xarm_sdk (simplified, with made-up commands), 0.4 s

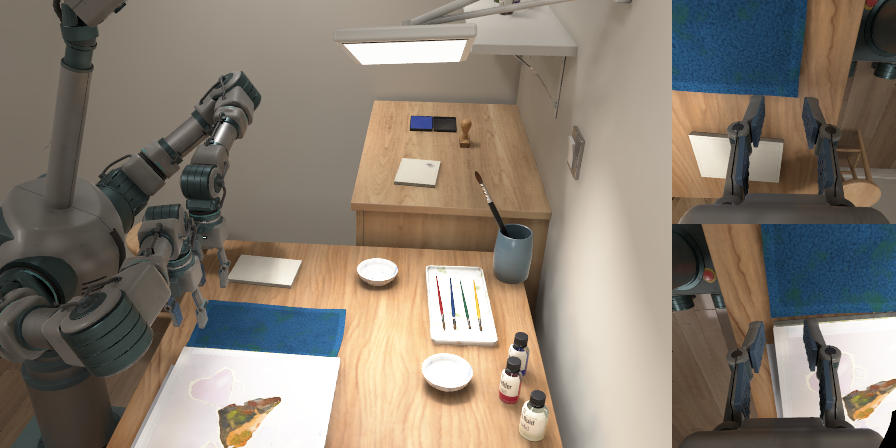R 341 -57 74, 4 8 -100, 100 0 4, 38. L 342 84 71, 3 -8 -100, -100 0 -3, 38. Base. Camera 780 -1048 867, -13 86 -49, 99 15 -1
right.set_servo_cartesian([341.2, -56.7, 74.0, 177.5, -4.8, 90.1])
right.set_gripper_position(338)
left.set_servo_cartesian([342.3, 84.3, 70.8, -178.4, -4.4, -90.0])
left.set_gripper_position(333)
base.move(0.0, 0.0, 0.0)

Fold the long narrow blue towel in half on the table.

right.set_servo_cartesian([340.1, -49.7, 49.0, 177.4, -4.8, 90.1])
left.set_servo_cartesian([338.6, 79.0, 47.0, -178.4, -4.3, -90.3])
base.move(0.0, 0.2, 0.0)
